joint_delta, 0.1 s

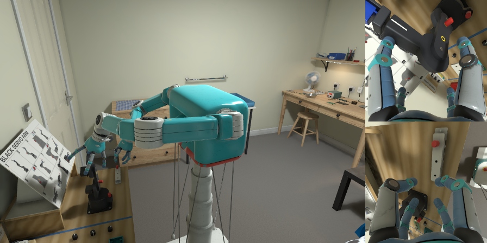R joints 41 54 -60 127 35 -84 -54, 416 -221 928, 45 1 -89, -57 77 -28, 46, tips 0 -30 123, 30 0 123, 0 30 123, -30 0 123. L joints 95 25 -84 79 -108 65 -105, 568 -13 1075, 47 -14 -87, -88 5 -48, 126, tips 0 73 123, 73 0 123, 0 -72 124, -73 0 123. Torso joints 538. Base. Camera 504 897 1595, -37 -85 -38, -92 39 0

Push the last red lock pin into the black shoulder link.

R500547530450640547430501t500499500i500500500m500500500r500500500 L501498499498500501499500t500500500i500500500m500500500
